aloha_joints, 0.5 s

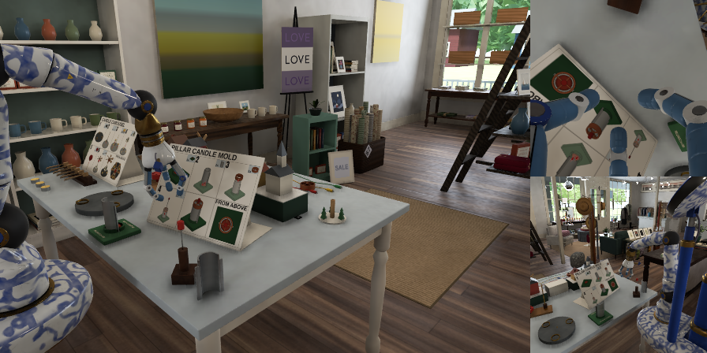R joints 18 1 13 115 2 52 -126, 459 -30 217, 22 1 -98, -48 87 -10, 43, tips 0 -30 146, 26 15 146, -25 14 146. Torso joints 495. Base. Camera -66 -933 586, 67 67 -31, 70 -71 -1
[0.312, 0.009, 0.222, 2.015, 0.030, 0.900, -2.193, 0.30, 0.000, -0.030, 0.146, 0.026, 0.015, 0.146, -0.025, 0.014, 0.146, 0.495, 0.000, 0.000, 0.000]

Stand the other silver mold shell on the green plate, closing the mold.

[0.457, 0.100, 0.052, 1.858, -0.043, 1.076, -2.032, 0.30, 0.000, -0.029, 0.146, 0.026, 0.015, 0.146, -0.025, 0.014, 0.146, 0.495, 0.000, 0.000, 0.000]
